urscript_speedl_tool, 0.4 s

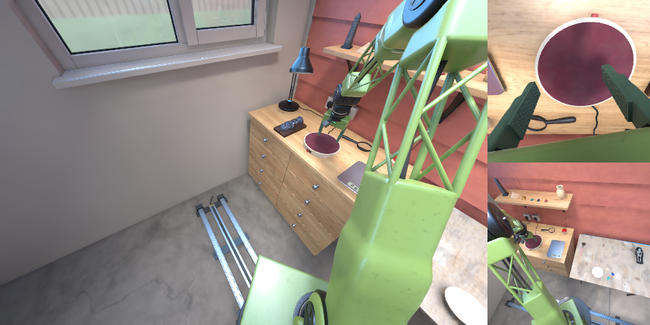R 458 547 703, 8 99 9, -75 0 67, 88. Base. Camera 1488, 0 73 68, 100 0 0

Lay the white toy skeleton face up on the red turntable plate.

speedl(in_tool([0.000, 0.000, 0.000, 0.00, 0.00, 0.00]), a=5)
rq_move(39)
set_base([-0.084, -0.099, -0.141])
